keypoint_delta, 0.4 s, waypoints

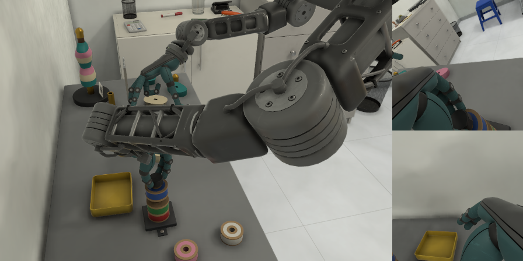R -107 495 816, 4 76 -64, -100 0 -7, 96, tips 15 -12 123, 23 106 124, 6 106 125, -10 40 66. L -92 565 605, -1 100 0, -54 -1 -84, 25, tips 16 -26 124, 24 -66 125, 6 -67 125, -10 -40 64. Base. Camera 702, 0 58 81, 100 0 0

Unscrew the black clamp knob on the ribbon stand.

R499500500500500501500500501t500500500i500500500m499500500r500500500 L501499502531500509466499491t502473491i498515496m500512496r500500495 B500500500
